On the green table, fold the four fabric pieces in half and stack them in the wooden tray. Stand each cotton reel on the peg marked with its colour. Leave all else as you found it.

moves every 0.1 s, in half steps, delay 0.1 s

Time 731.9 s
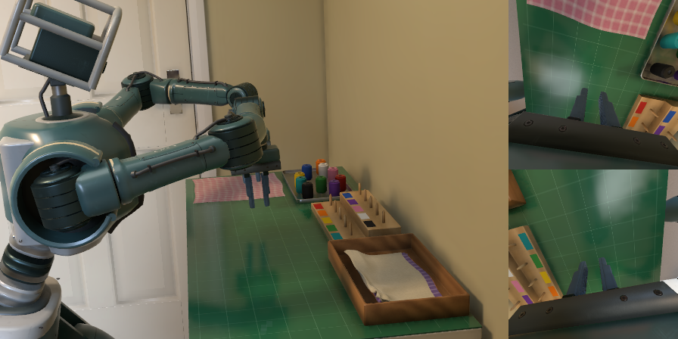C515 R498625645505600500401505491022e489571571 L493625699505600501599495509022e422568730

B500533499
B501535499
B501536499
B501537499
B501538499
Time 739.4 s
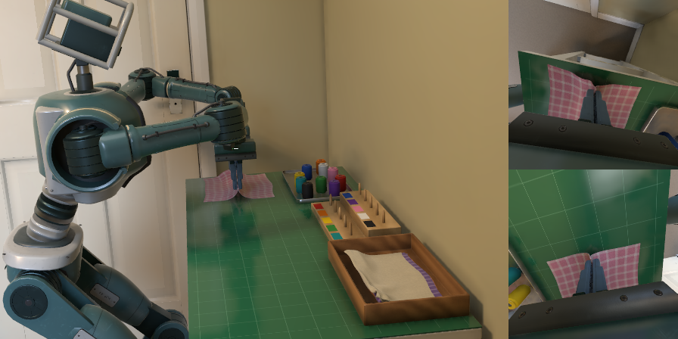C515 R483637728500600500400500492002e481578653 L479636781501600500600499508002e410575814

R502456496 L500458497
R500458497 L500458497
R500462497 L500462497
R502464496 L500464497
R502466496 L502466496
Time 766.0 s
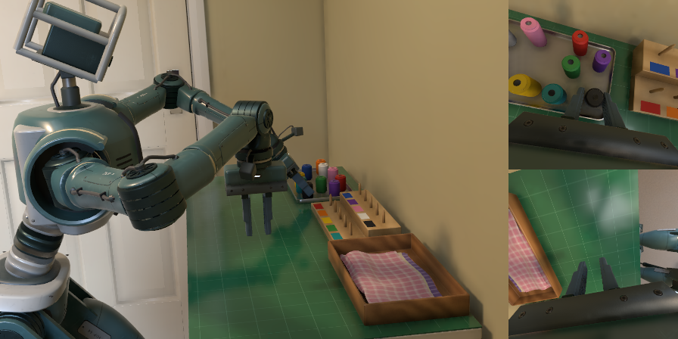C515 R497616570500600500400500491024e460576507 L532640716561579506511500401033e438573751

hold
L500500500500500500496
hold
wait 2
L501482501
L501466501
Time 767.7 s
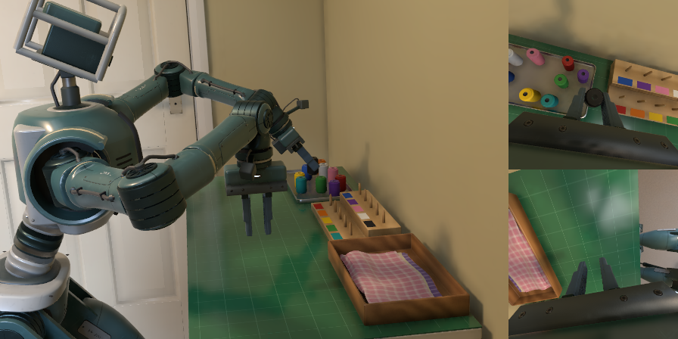C515 R497616570500600500400500491024e460576507 L536620706561579507511500401029e444563745

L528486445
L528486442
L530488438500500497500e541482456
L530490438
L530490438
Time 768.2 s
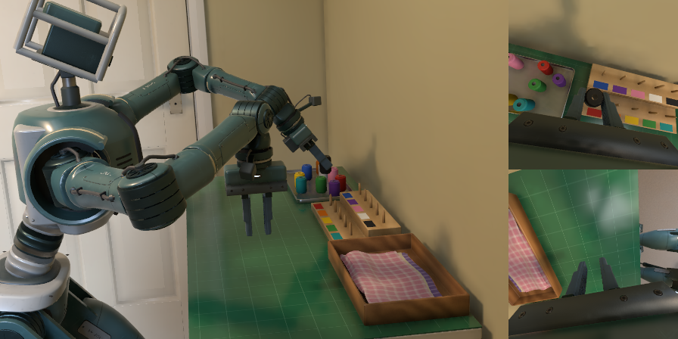C515 R497616570500600500400500491024e460576507 L544616690561579507511500401027e455559734

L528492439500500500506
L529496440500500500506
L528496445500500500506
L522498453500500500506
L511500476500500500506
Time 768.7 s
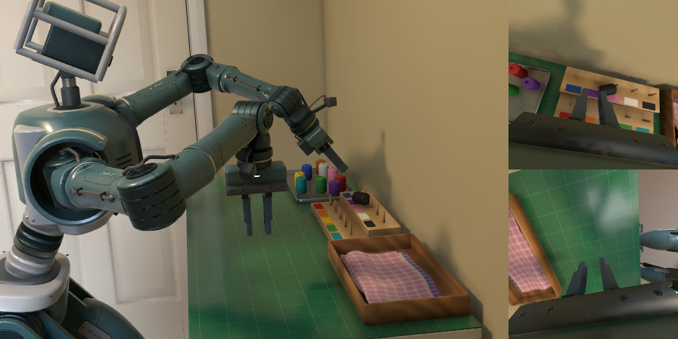C515 R498616570500600500400500491024e460576507 L551614673561579507511500401017e465559721

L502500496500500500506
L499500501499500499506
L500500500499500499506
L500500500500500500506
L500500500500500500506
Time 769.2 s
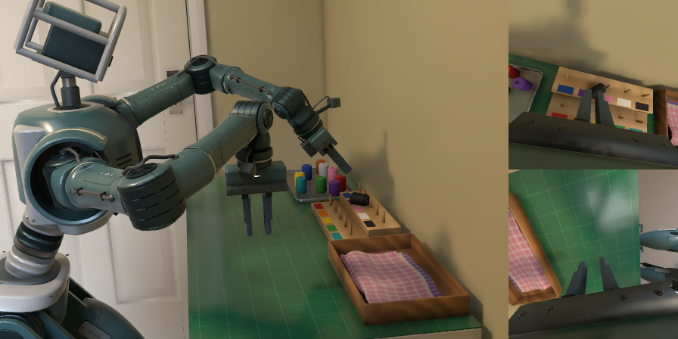C515 R497616570500600500400500491024e460576507 L552614671562579507511500401008e465559720

L500500500500500500506
L500500500500500500540
L500500500500500500540
L500500500500500500540
L500500500500500500540
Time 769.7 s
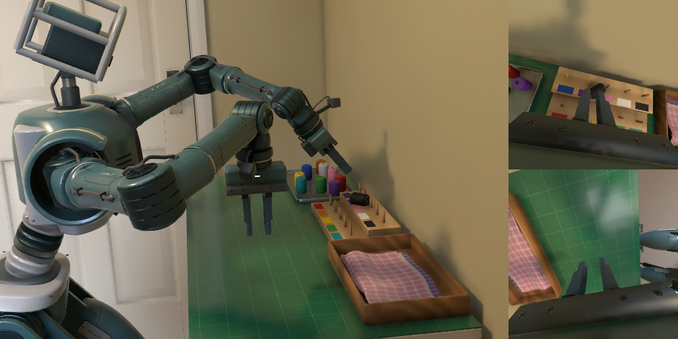C515 R497616570500600500400500491024e460576507 L552614671561579507511500401022e465559720

L500500500500500500534
hold
hold
hold
hold
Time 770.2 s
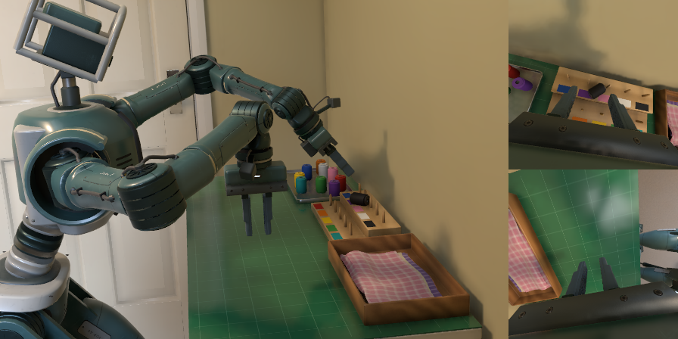C515 R497616570500600500400500491024e460576507 L552614671561579507511500401060e465559720

hold
L494500532500500503480
L489502565498500507500
L487502574498500507500
L487502569500500508500
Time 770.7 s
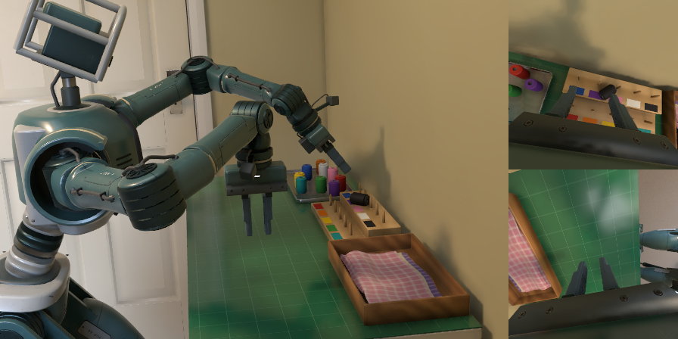C515 R497616570500600500400500491024e460576507 L550615681559580506511499401060e463560725

L489504565500500508500
L489504565500500506500e473502530
L489504562500500506500
L489502559500500506500
L491504555500500506500
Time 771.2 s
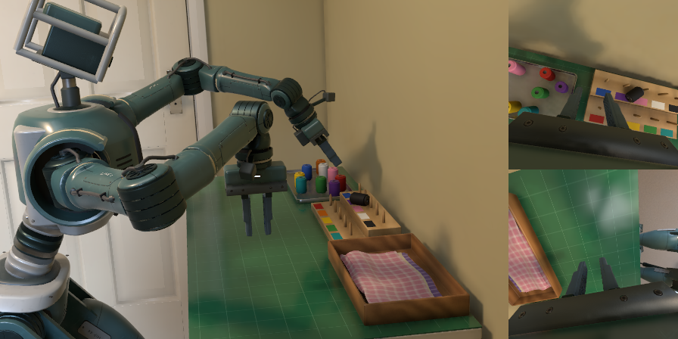C515 R497616570500600500400500491024e460577507 L547616700553584506511500401040e454562737

L492504553
L491504552500500503500
L491506549498500504500
L491506546
L492506545500500503500e481502515
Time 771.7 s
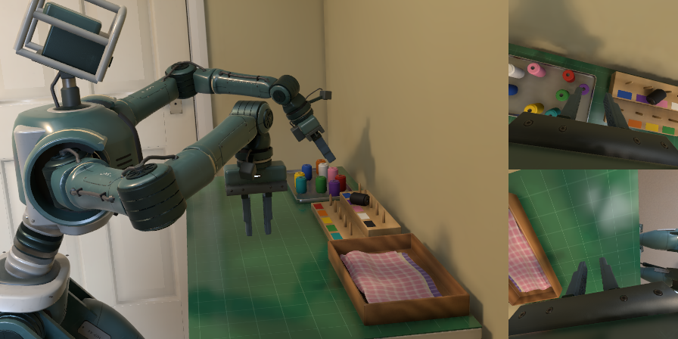C515 R498616570500600500400500491024e460577507 L545617714551586505511500401040e449565743

L493506542
L494508541
L494522538
L496536534
L496550531
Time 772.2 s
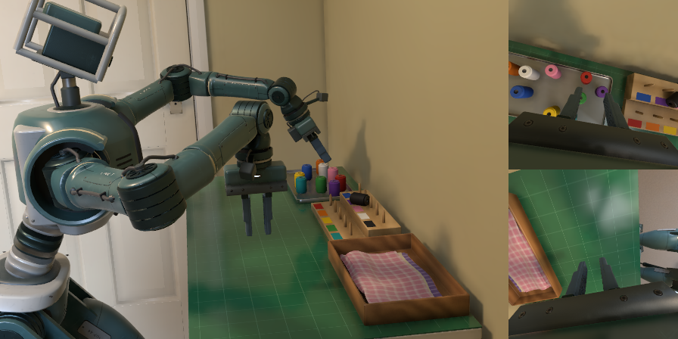C515 R497616570500600500400500491024e460576507 L544622725550587505510500401040e445568746

L495556527
L497536514
L498512504
hold
hold
L500510500
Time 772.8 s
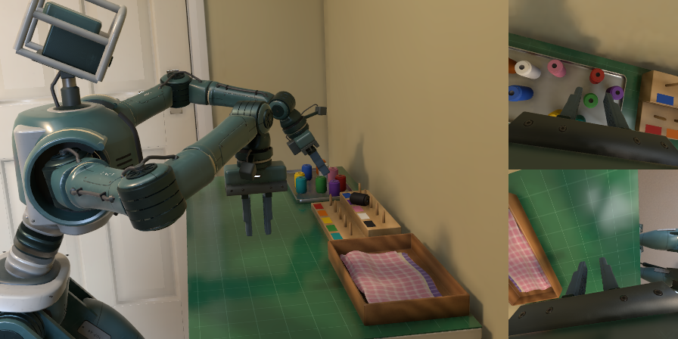C515 R497616570500600500400500491024e460576507 L543630729550586505511500401040e444572748

L500518500
L500524500e506502497
L500524500
L500522500
L500524500
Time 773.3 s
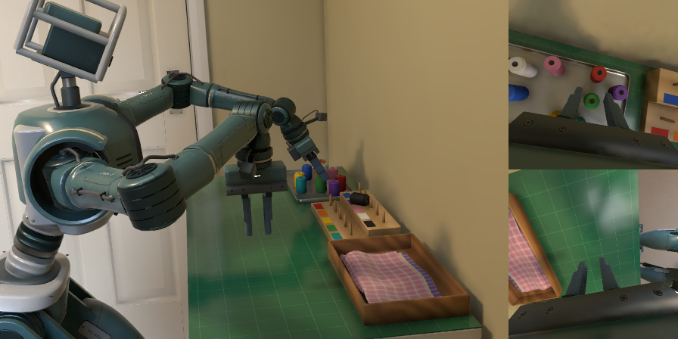C515 R497616570500600500400500491024e460576507 L543635729550586505511500401040e445573747

L500522500
L499524499
L500524500
L500522500
L500514500
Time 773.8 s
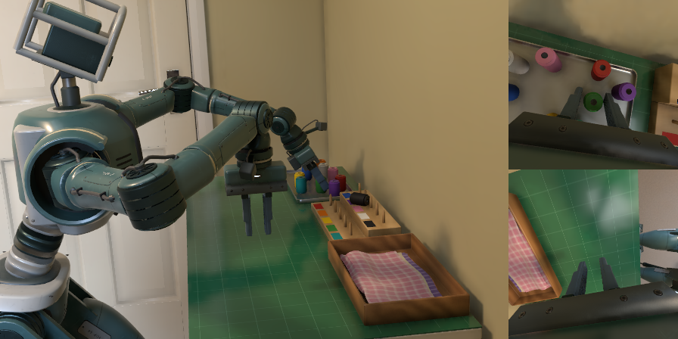C515 R497616570500600500400500491024e460576507 L543641729550586505511500401040e446576747

hold
hold
hold
L500500500500500500460
hold
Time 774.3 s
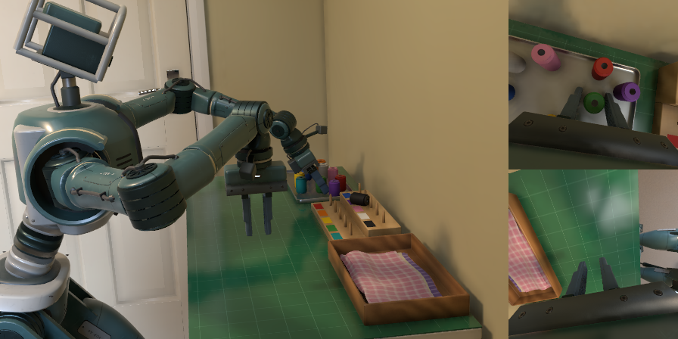C515 R497616570500600500400500491024e460576507 L543643729550586505511500401034e446576747

hold
hold
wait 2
L500496500
L500492500
hold
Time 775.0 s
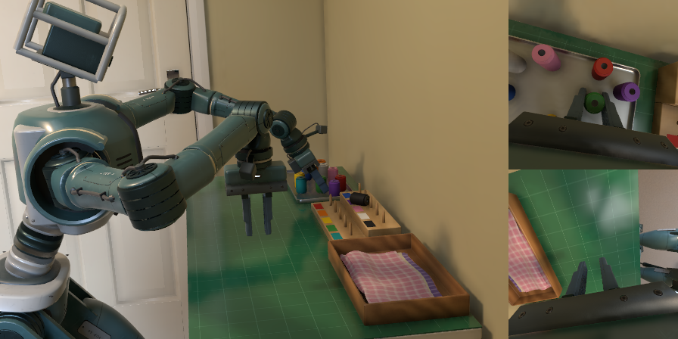C515 R497616570500600500400500491024e460576507 L543642729550586505511500401028e446576747

L500498500
hold
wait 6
L500486500
L500472500
L500466500
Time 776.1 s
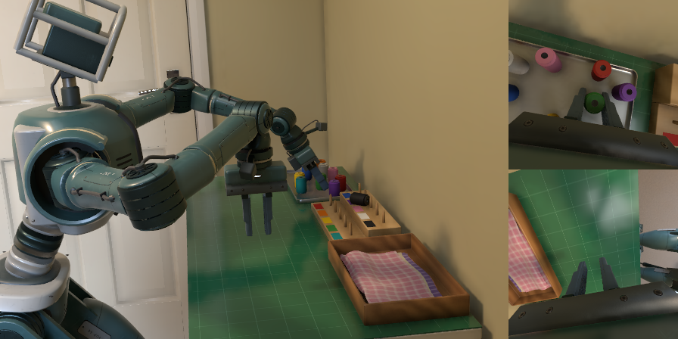C515 R497616570500600500400500491024e460576507 L543639729550586505511500401028e445575747

L500468500
L500470500e499484499
L500472500
L500474494
L499476490
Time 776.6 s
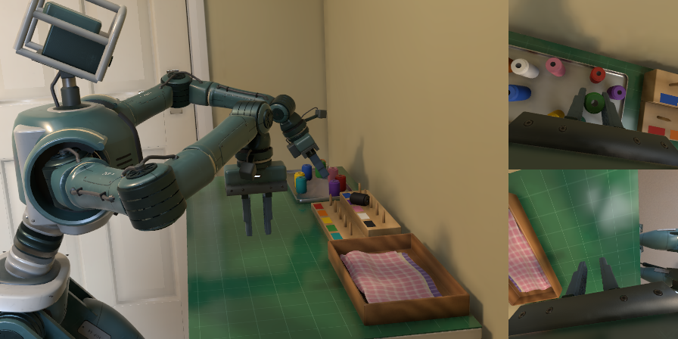C515 R497616570500600500400500491024e460576507 L543631728550586505511500401028e444571747

L501476483
L501476477
L498480472
L500482470
L499488482
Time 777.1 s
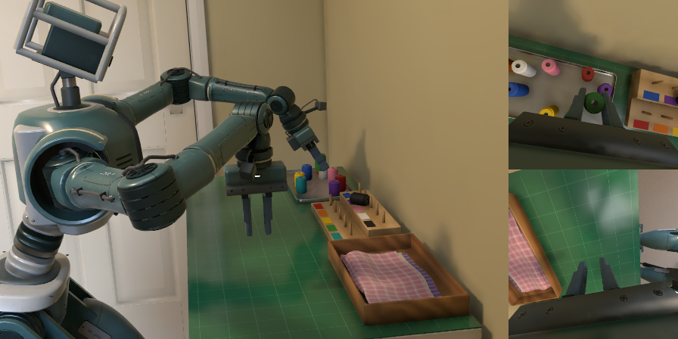C515 R497616570500600500400500491024e460576507 L543625722550586505511500401028e445569746

hold
hold
hold
L505500461
L510500423e534484472
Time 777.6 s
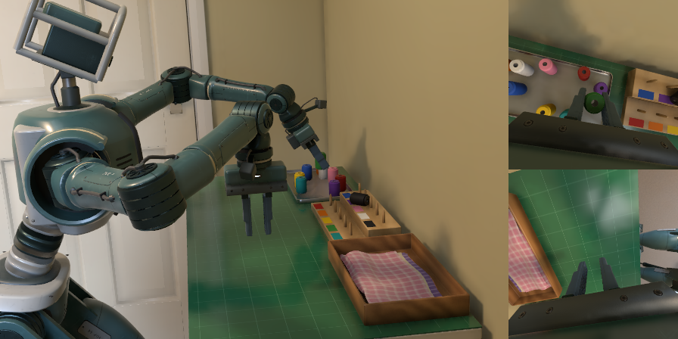C515 R497616570500600500400500491024e460576507 L543624718550586505511499401028e446568745

L511500408e540478463
L511500414
L509500418
L509500421
L509500424
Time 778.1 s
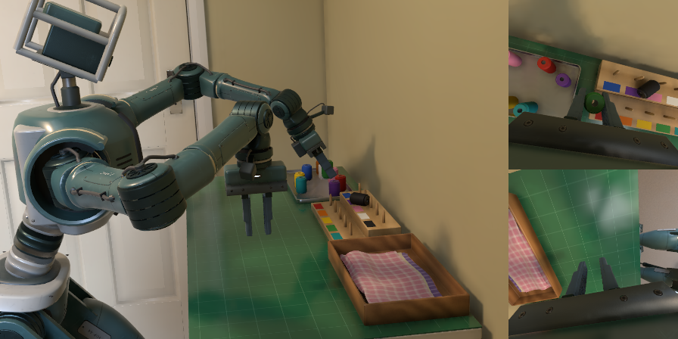C515 R497616570500600500400500491024e460576507 L545624694550587505511500401028e457564735

L509500427
L509500432e532490457
L508500435e530490456
L508498438e527494459
L507500439e526494457
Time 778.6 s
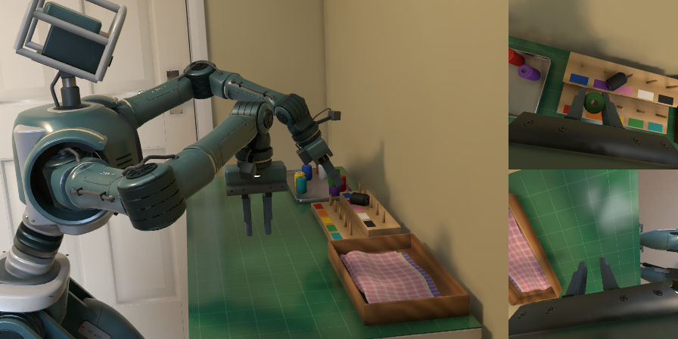C515 R497616570500600500400500491024e460576507 L547624675550587505511500401028e465563723

L505498444e523496460
L506498448
L506500451
L505500455
L505500458
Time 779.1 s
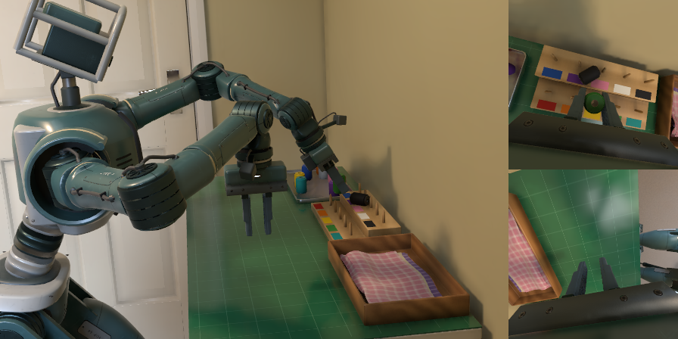C515 R497616570500600500400500491024e460576507 L548624662550587505511500401028e470562714

L506500462
L504500466
L504500469
L503500473
L502500476
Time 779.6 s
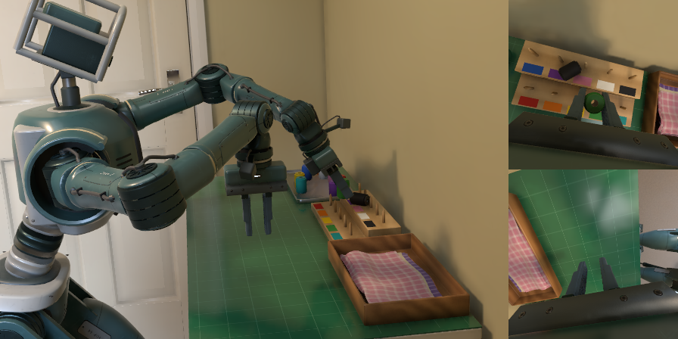C515 R497616570500600500400500491024e460576507 L549624652550587505511500401028e474563705

L502502479
L502506482
L502512485
L501518486e505502485
L500522489
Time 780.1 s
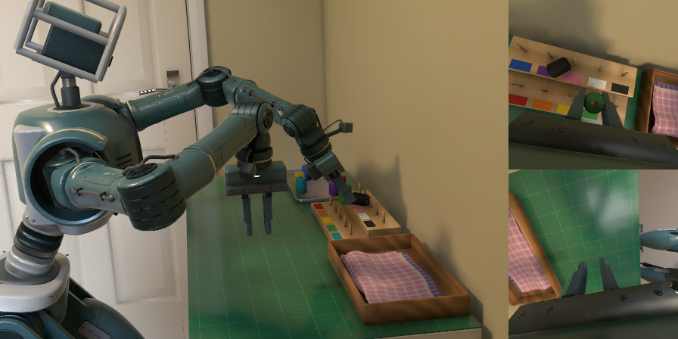C515 R497616570500600500400500491024e460576507 L550626647550587505511500401028e475564702

L500518492
L502512496
hold
hold
hold
L497502500
